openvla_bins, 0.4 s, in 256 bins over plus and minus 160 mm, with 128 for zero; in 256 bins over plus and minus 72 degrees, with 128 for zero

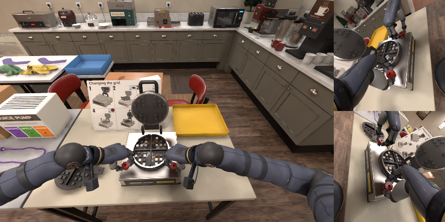R 27 234 569, -4 71 70, -84 -41 36, 20, tips 16 27 124, 23 61 125, 5 63 125, -10 42 56, -22 42 51. L -174 226 553, 3 70 71, -79 45 -41, 21, tips 16 -31 124, 24 -66 125, 6 -67 124, -11 -43 56, -22 -42 50. Base. Camera 1465, 0 -72 -69

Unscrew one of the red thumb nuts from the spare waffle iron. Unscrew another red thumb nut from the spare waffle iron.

128 129 129 128 128 128 19 128 113 133 129 136 131 128 137 132 128 129 127 128 128 128 128 138 137 128 128 129 21 126 144 134 129 120 130 128 121 130 128 128 128 128 128 128 128 128 128
